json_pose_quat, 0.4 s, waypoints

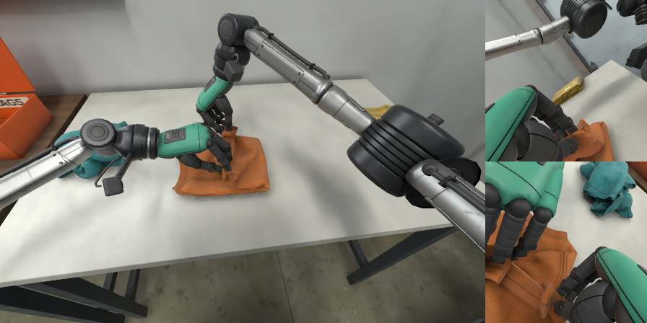R 595 10 84, -2 -31 -95, 4 95 -31, 2, tips 14 36 125, 20 53 126, 4 52 126, -13 47 122, -28 49 110. L 468 12 85, 7 -58 -81, -12 80 -59, 2, tips 14 -37 125, 22 -53 126, 4 -54 126, -13 -48 122, -28 -49 109. Base. Head -4 36. Camera 176 -6 422, 67 -6 -74, -7 -100 1
{"right": {"position": [0.595, 0.010, 0.084], "rotation": [0.006, -0.023, -0.988, 0.156], "gripper": 0.002, "thumb": [0.014, 0.036, 0.125], "index": [0.020, 0.053, 0.126], "middle": [0.004, 0.052, 0.126], "ring": [-0.013, 0.047, 0.122], "little": [-0.028, 0.049, 0.110]}, "left": {"position": [0.468, 0.012, 0.085], "rotation": [0.016, -0.066, 0.949, -0.308], "gripper": 0.002, "thumb": [0.014, -0.037, 0.125], "index": [0.022, -0.053, 0.126], "middle": [0.004, -0.054, 0.126], "ring": [-0.013, -0.048, 0.122], "little": [-0.028, -0.049, 0.109]}, "base": [0.000, 0.000, 0.000], "head": [-0.068, 0.630]}

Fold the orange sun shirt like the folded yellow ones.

{"right": {"position": [0.593, 0.032, 0.060], "rotation": [0.005, -0.023, -0.987, 0.156], "gripper": 0.000, "thumb": [0.017, 0.057, 0.117], "index": [0.020, 0.040, 0.121], "middle": [0.005, 0.046, 0.122], "ring": [-0.013, 0.048, 0.122], "little": [-0.028, 0.050, 0.110]}, "left": {"position": [0.466, 0.036, 0.062], "rotation": [0.017, -0.066, 0.941, -0.331], "gripper": 0.000, "thumb": [0.016, -0.056, 0.118], "index": [0.020, -0.043, 0.122], "middle": [0.005, -0.047, 0.123]}, "head": [-0.073, 0.641]}
